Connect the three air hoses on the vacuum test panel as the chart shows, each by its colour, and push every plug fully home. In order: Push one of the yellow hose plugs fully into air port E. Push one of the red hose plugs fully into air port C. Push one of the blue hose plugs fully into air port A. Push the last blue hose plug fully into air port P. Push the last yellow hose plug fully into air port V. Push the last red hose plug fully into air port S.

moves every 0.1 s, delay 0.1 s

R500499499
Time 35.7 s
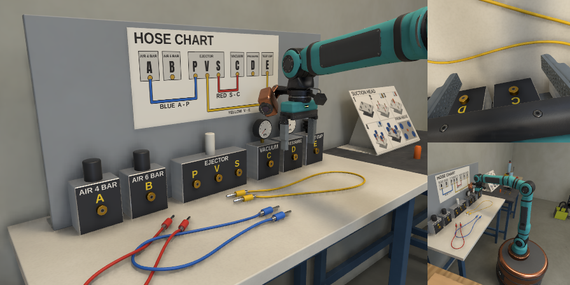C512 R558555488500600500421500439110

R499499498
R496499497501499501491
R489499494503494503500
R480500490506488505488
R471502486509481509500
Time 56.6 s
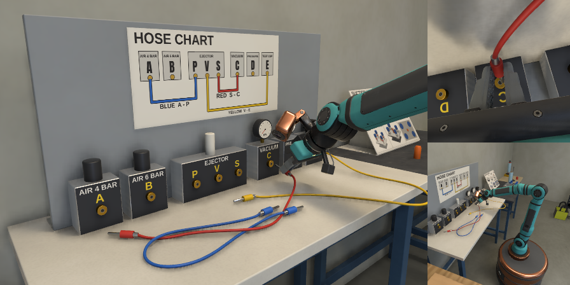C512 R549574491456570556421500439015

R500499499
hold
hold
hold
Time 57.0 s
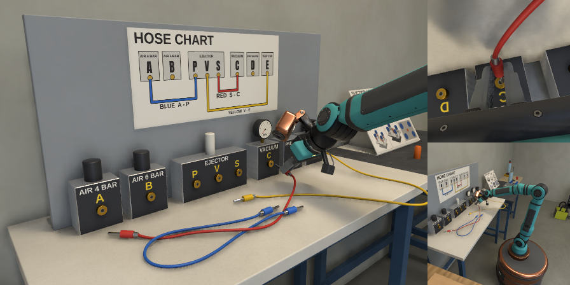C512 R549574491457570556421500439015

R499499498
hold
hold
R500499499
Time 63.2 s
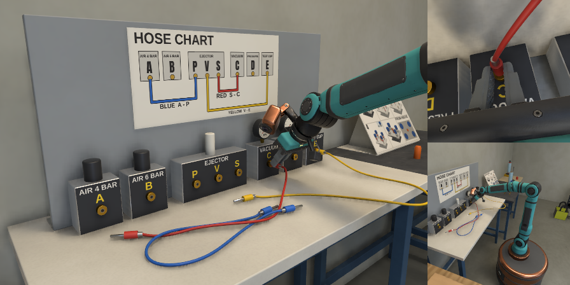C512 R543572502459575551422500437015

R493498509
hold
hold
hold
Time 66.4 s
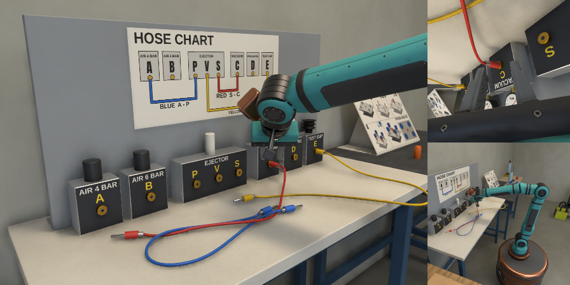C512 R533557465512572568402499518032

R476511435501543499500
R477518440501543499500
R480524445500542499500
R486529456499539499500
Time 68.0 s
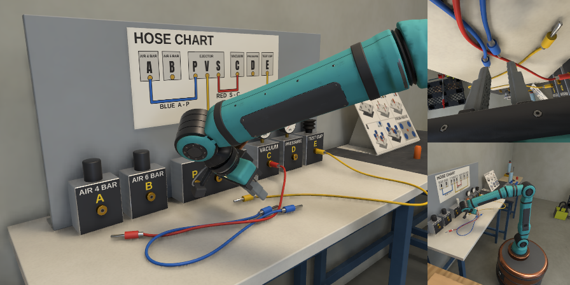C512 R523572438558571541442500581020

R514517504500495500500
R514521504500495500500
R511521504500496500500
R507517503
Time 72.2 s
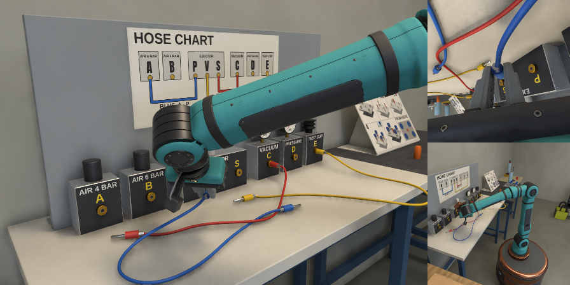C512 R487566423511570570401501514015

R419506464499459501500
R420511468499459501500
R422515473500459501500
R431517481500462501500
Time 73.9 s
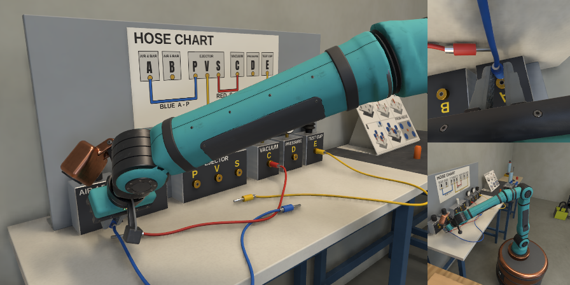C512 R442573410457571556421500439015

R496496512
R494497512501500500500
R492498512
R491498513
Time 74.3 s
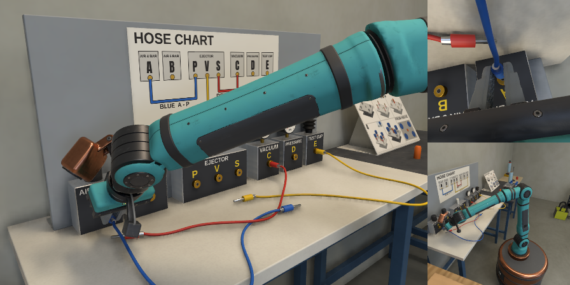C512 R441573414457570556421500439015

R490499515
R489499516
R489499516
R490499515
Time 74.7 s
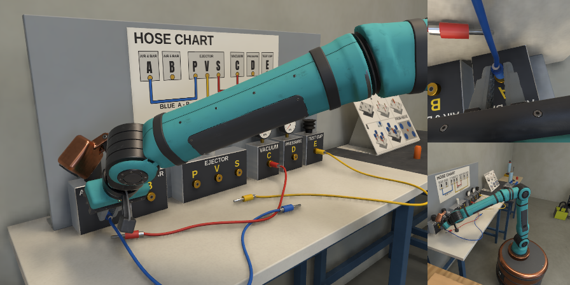C512 R438573417457571556421501439015

R489500515
R491500513
R492499511
hold
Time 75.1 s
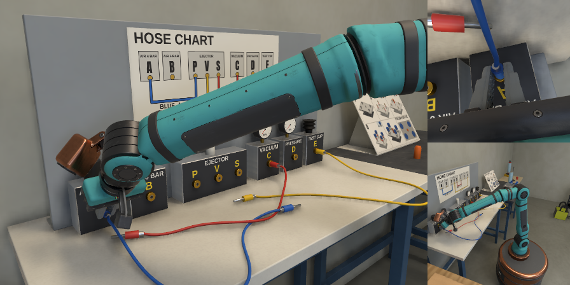C512 R436573419458572555421501439015

hold
hold
hold
hold
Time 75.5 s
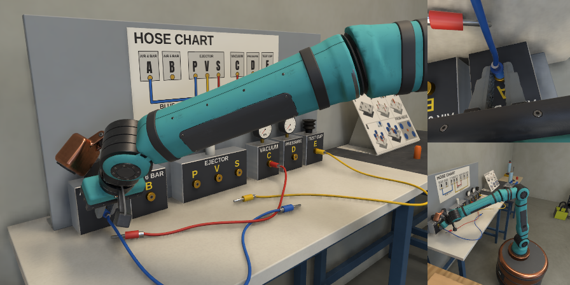C512 R436573420458572555421501439015

R497500505
R499500502
R500500501
R500500501502500502517
hold
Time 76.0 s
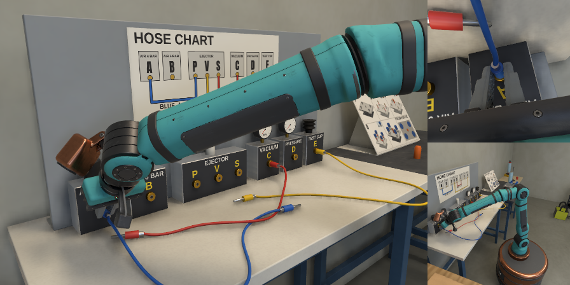C512 R436573420457571556421500439016

R500499502501500501500
hold
hold
hold
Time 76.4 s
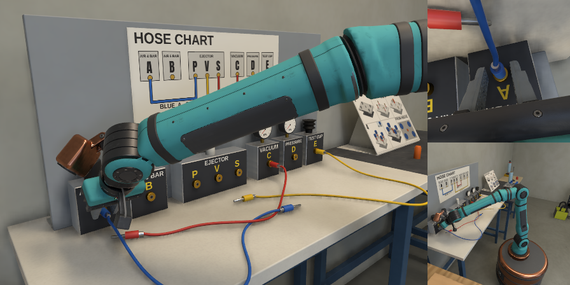C512 R436573421457570556421500439032

hold
hold
hold
R503497498
R507494495500501500500
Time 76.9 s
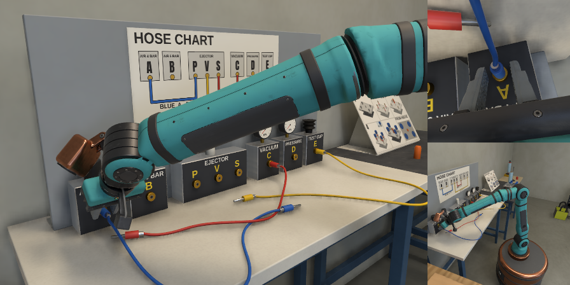C512 R436573420457570556421500439032

R518487486500505500500
R532479478500510500500
R550472474500519500500
R565467476500528500500
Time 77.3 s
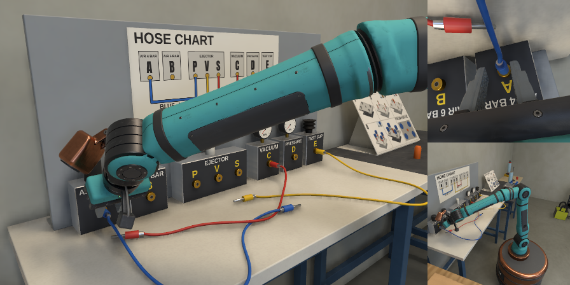C512 R443568415461570560416500446032

R576469483500535500500
R583473492500539500500
R587478502500541500500
R590483511500541499500
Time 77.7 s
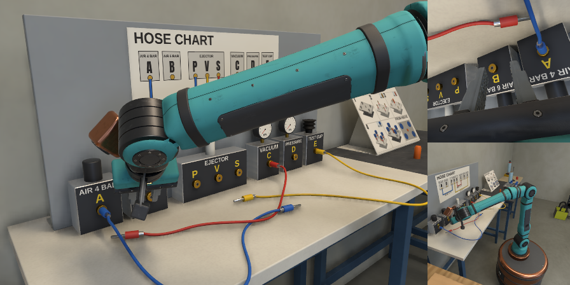C512 R467560411485570569402499480032

R590488518500541499500
R590493523500541499500
R588497528500541499500
R586502531500541499500
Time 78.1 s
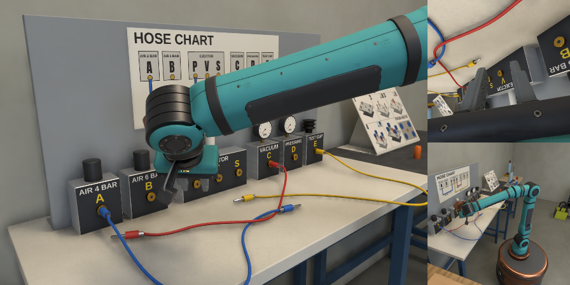C512 R493557418515571569402499522032

R584506534500541498500
R581511535500541499500
R578516535500542499500
R572521534500542499500
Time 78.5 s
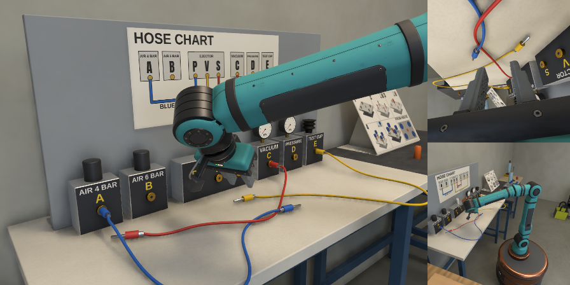C512 R518561428542571556420499560032

R562526530500538499500
R550528525500533499500
R534524517500523499500
R521517510500515499500
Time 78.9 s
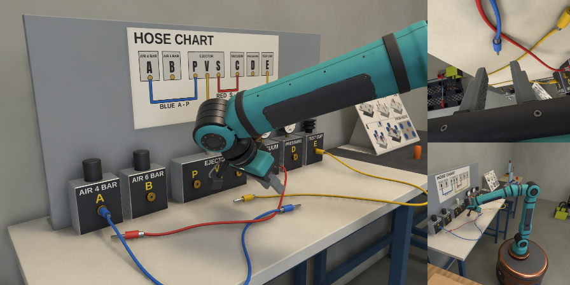C512 R534569437559571537447500585032

R510509505
hold
hold
hold
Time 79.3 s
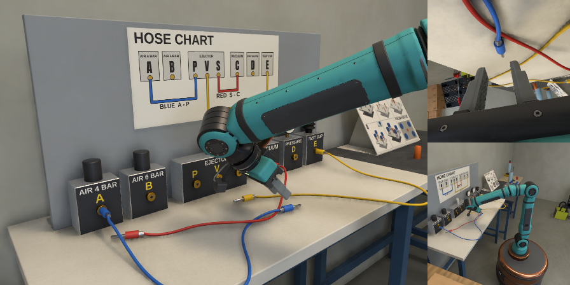C512 R537571438562571533453500588032

hold
R502501500500500500489
R504504502
R508510505
R511516508
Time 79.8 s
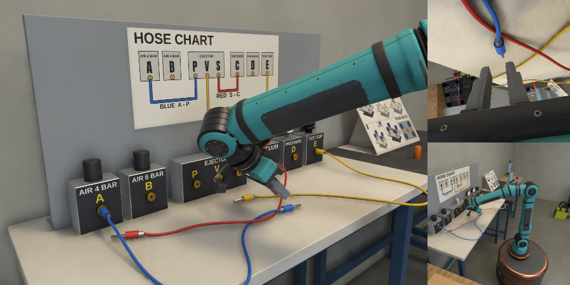C512 R537572438562571533453500588021

R512520509500501500500
R511521508
R509519506
R506518503
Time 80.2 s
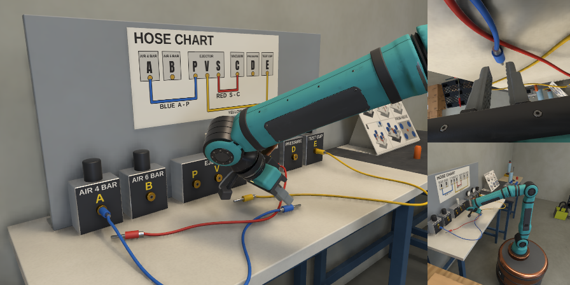C512 R540578441563571533454500589021

R504513501
R502508500
R501504500
R501501500
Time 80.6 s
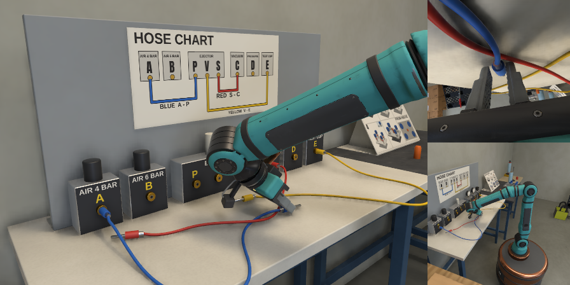C512 R541582442563571533454500589021

hold
R501500500500500500479
hold
hold
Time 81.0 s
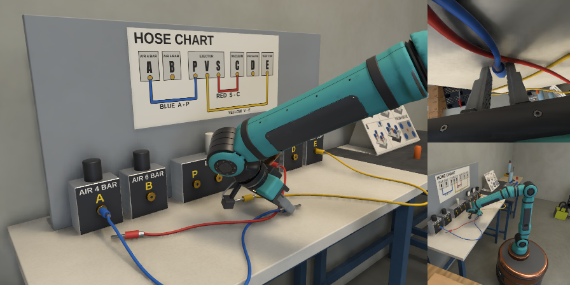C512 R541583442563571533454500589015

hold
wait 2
R501496500500499501500
R500492500500497501500
R497481499500491500500
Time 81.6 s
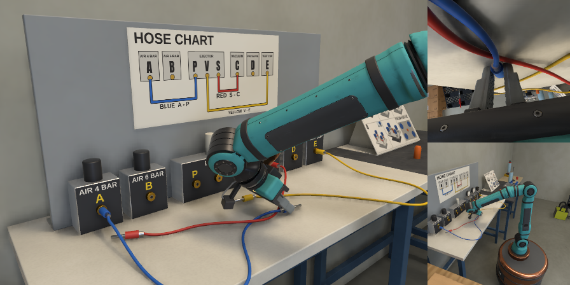C512 R541582442562571533453500588015

R492470499500483500500
R485464499500473500500
R477462499501465500500
R470467499501459500500
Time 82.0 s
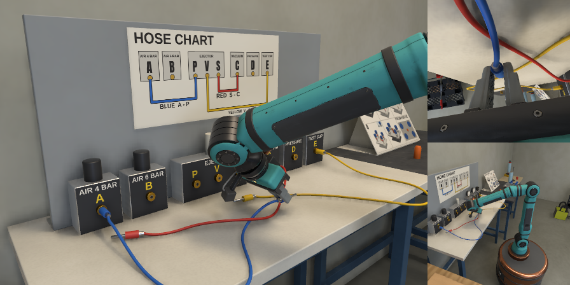C512 R537573442554571546434501575015

R463473499501457500500
R457481500501456501500
R454487500501455501500
R451494501501455501500
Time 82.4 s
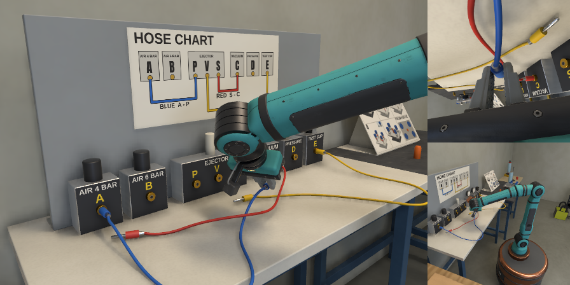C512 R525566442528570566408501539015

R450499501500455501500
R450504502500455501500
R450507504500455501500
R452510506501455501500
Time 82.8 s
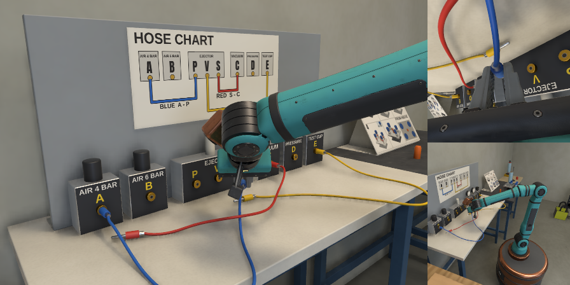C512 R510567442496570571400501493015

R455513508501456502500
R461515511500459502500
R467516512500464502500
R477512511500474501500
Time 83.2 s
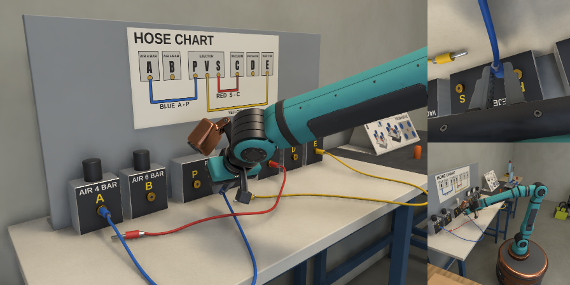C512 R497571445466570563413501451015

R486508509500484501500
R493504505500492501500
hold
hold
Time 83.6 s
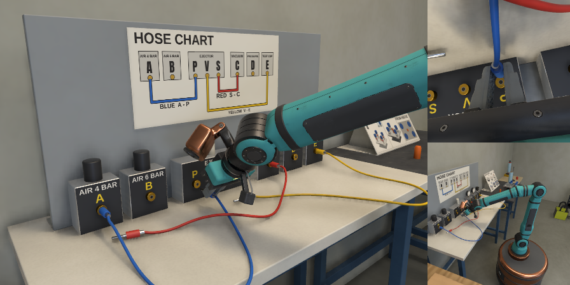C512 R493574447457570557420500439015

hold
hold
R502497502
R502496505499500499500
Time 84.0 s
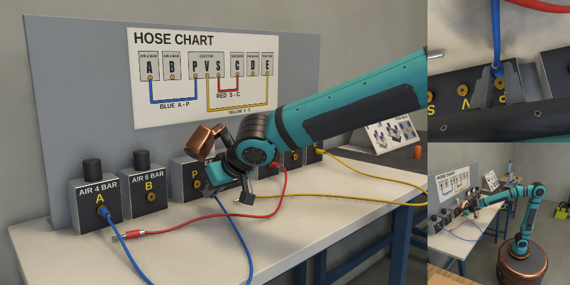C512 R493574447456570557421500439015

R502494508
R502494509498500499500
R500495510
R497496511499500499500
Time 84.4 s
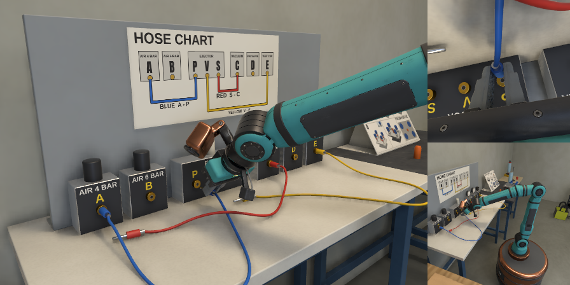C512 R493573450457571556421500439015

R494497511
R492498512
R491499513
R490499514
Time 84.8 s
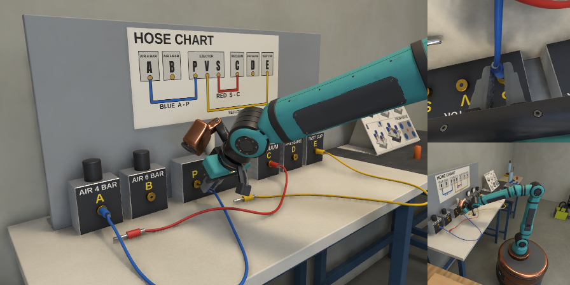C512 R491572454457572555421500439015

R489499516
R489499516
R490499515
R490499514
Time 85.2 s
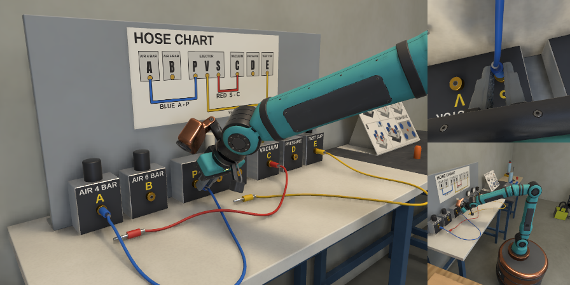C512 R488572457458572555421500439015

R490499514
R492499512
R494499509
hold
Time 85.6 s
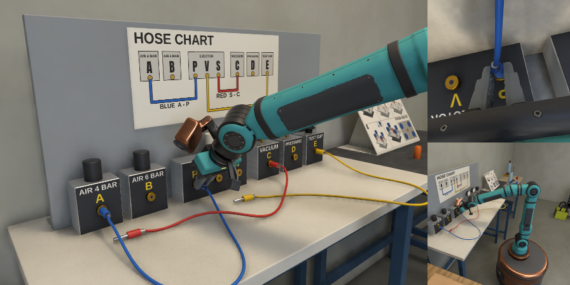C512 R487572459459573554421500439015

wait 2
R497499505
R499499502
R500499502
R500499502502500502517
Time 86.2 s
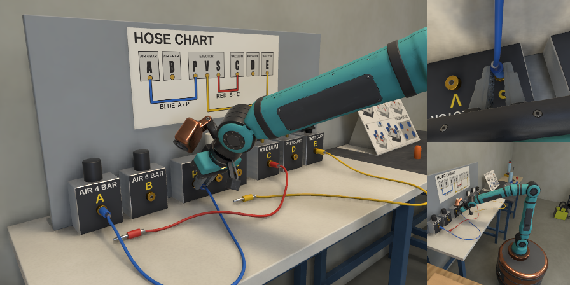C512 R487572459458573555421500439015

hold
R500499501501500501500
hold
hold
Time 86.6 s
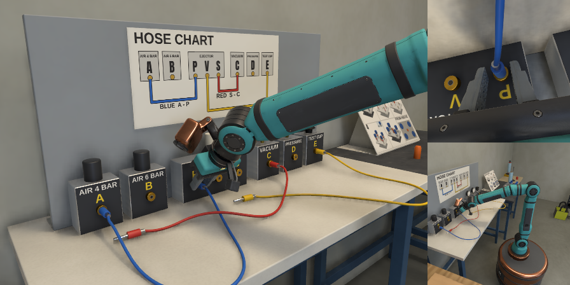C512 R486573460458572555421500439032

hold
hold
hold
hold
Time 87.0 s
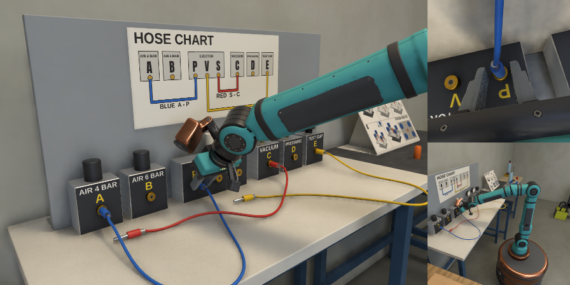C512 R486572459457572555421500439032

R502496499500499500500
R504492498500498500500
R510482495500492500500
R516473492500485501500
R522469492500479501500
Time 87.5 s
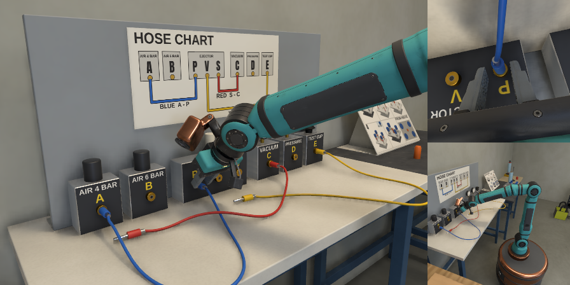C512 R488569458454572553425500434032

R525471494500476501500
R525475496500475500500
R527479499500474500500
R529482501500473500500
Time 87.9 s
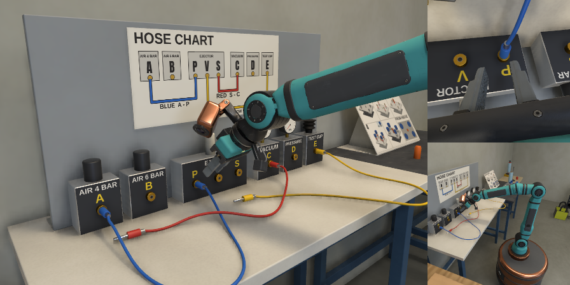C512 R496561457443572539444500417032

R532485503500472501500
R536489505500468501500
R541492508500464501500
R544499510500461501500
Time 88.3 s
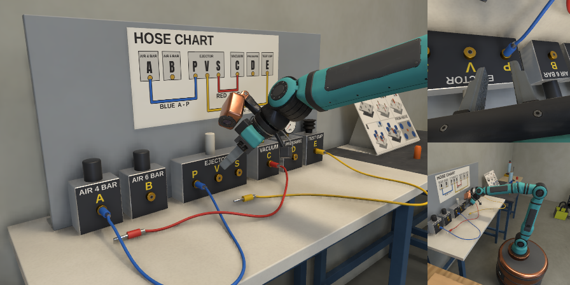C512 R506558458433572519472500404032

R544505512500459502500
R540514511500459502500
R536522510500459501500
R527529507500462500500
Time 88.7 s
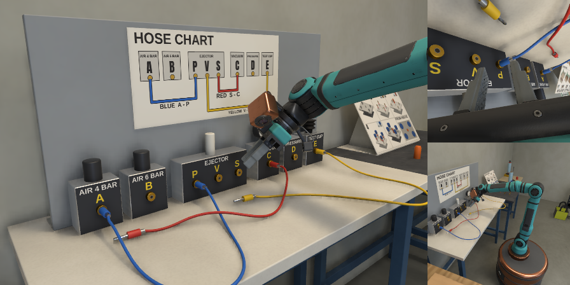C512 R519561462430571490515500401032

R519532504500466500500
R510527501499475500500
R505520499499484499500
R502511498
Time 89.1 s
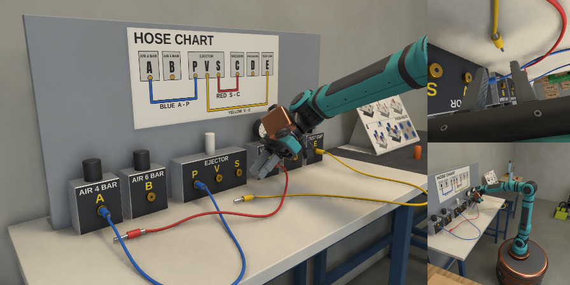C512 R524570463436570469543500410032

hold
hold
hold
hold
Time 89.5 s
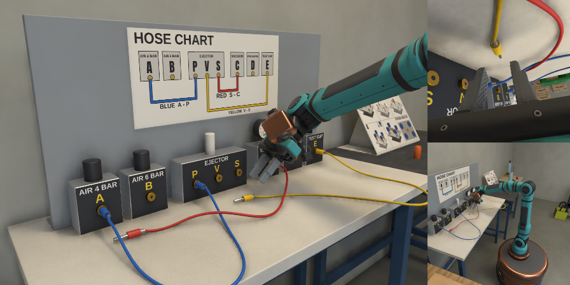C512 R524571463437571467546500411032

hold
hold
R500499499
R499499499
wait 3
R499501498
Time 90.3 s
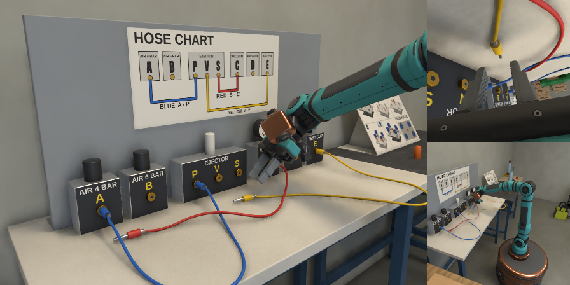C512 R523571463437571467546500411032

R497503497
R493509495
R489515493500499500500
R487519492
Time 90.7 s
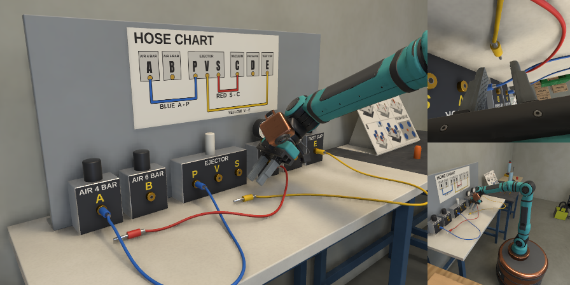C512 R522573462437571467546500411032

R487521492
R490521494
R494519495
R497514497
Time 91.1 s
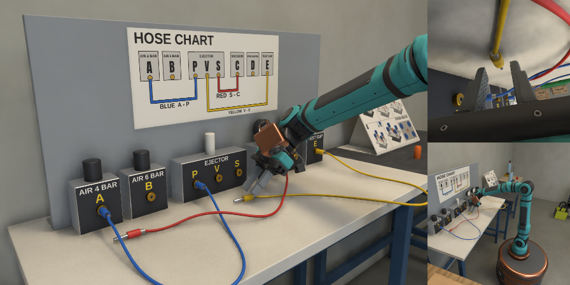C512 R518580460438571467547500412032

R499509498
hold
hold
hold
